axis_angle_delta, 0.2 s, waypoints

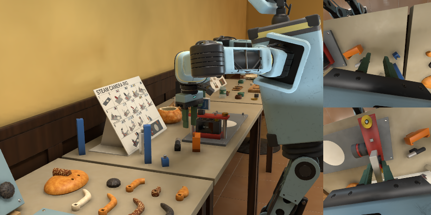R 364 0 1021, 0 0 -100, -1 100 0, 27. L 323 279 997, -1 -1 -100, 34 94 -1, 37. Base. Camera -127 1586 1376, 39 -89 -22, -92 -39 -2

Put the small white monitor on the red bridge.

right position: 0.0 0.0 0.0; rotation: 0.91 -0.39 0.10 0.1
left position: 0.0 0.0 0.0
base: 0.0 0.0 0.0
